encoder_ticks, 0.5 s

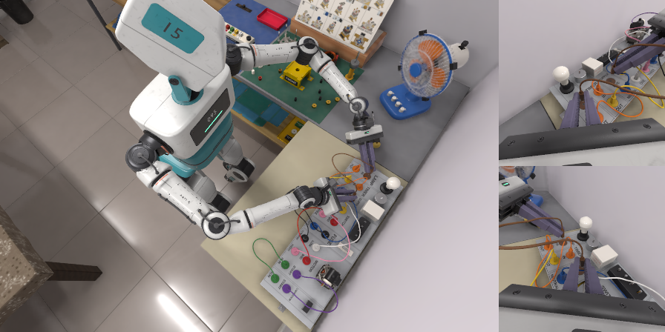R joints 73 10 -84 66 -121 31 16, 679 111 86, 57 59 -57, 73 -68 2, 13. L joints 76 51 -90 70 -54 29 -51, 694 252 82, 62 -55 -56, -68 -74 -2, 12. Torso joints 326. Base. Camera 564 -332 1096, -26 31 -91, 84 54 -6
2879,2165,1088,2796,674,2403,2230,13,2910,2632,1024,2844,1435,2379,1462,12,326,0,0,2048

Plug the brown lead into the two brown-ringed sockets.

2866,2155,1089,2773,680,2396,2231,0,2900,2626,1026,2832,1442,2380,1465,0,326,0,0,2048
